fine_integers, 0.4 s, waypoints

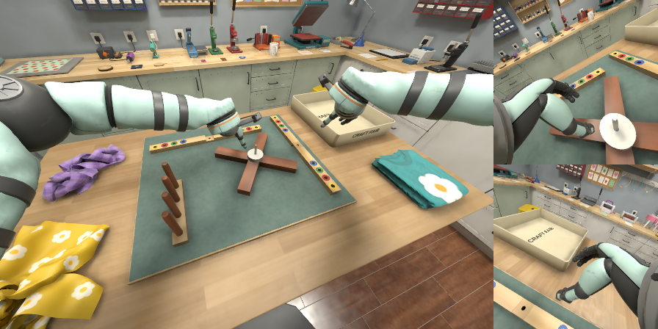R 608 -326 164, 44 11 -89, 26 -97 1, 59, tips 13 3 105, 20 75 105, 5 76 105. L 627 -29 95, 9 -36 -93, -97 -26 1, 55, tips 13 -6 104, 20 -75 105, 6 -74 105. Base. Head -5 37. Camera 176 -9 456, 68 -6 -73, -8 -100 1
60795,-32586,16431,-29782,-3911,-7122,5940,1279,350,10485,1964,7534,10537,523,7565,10509,62652,-2920,9514,22754,-17487,4351,5539,1301,-613,10434,1984,-7470,10548,562,-7353,10543,0,0,0,-798,6391

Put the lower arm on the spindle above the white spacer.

60828,-34724,16459,-29680,-3880,-7251,5989,1288,328,10482,1960,7555,10536,518,7613,10506,68031,5252,8006,22780,-17505,4305,4471,1299,-1018,10434,1980,-6814,10545,560,-6810,10509,13,20,0,-790,6367
